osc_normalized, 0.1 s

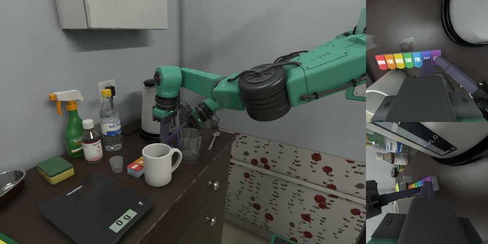R 587 201 860, 51 64 -58, -26 -53 -81, 0. L 583 237 860, 9 1 -100, 1 -100 -1, 0. Camera 189 742 1213, 49 -78 -39, -85 -53 0

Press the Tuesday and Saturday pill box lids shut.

[-0.002, 0.000, 0.001, 0.000, 0.000, 0.000, 1.00, -0.001, 0.001, -0.027, 0.000, 0.000, 0.000, 1.00]
